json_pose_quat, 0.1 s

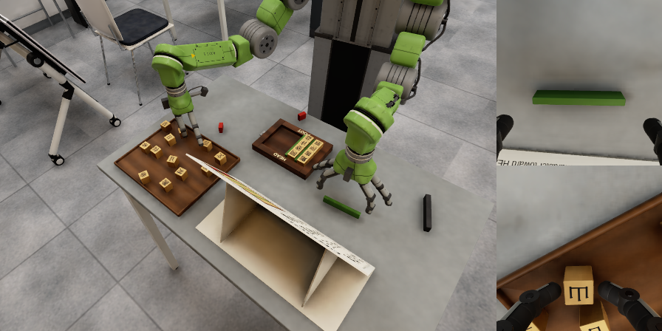R 448 -344 35, 0 0 -100, 59 81 0, 126, tips 18 -103 128, 18 104 128, -18 24 147, -18 -24 147. L 459 203 63, 0 0 -100, 7 100 0, 126, tips 18 99 131, 18 -103 128, -18 -67 147, -18 67 147. Base. Camera 986 283 782, -51 -38 -77, -53 85 -6
{"right": {"position": [0.448, -0.344, 0.035], "rotation": [0.001, 0.312, 0.950, 0.002], "gripper": 0.126, "thumb": [0.018, -0.103, 0.128], "index": [0.018, 0.104, 0.128], "middle": [-0.018, 0.024, 0.147], "ring": [-0.018, -0.024, 0.147]}, "left": {"position": [0.459, 0.203, 0.063], "rotation": [0.001, -0.033, -0.999, 0.002], "gripper": 0.126, "thumb": [0.018, 0.099, 0.131], "index": [0.018, -0.103, 0.128], "middle": [-0.018, -0.067, 0.147], "ring": [-0.018, 0.067, 0.147]}, "base": [0.000, 0.000, 0.000]}

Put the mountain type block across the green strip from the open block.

{"right": {"position": [0.448, -0.345, 0.035], "thumb": [0.018, -0.104, 0.128]}, "left": {"position": [0.461, 0.206, 0.064], "rotation": [0.000, -0.021, -1.000, -0.001], "middle": [-0.018, -0.067, 0.146], "ring": [-0.018, 0.068, 0.147]}}
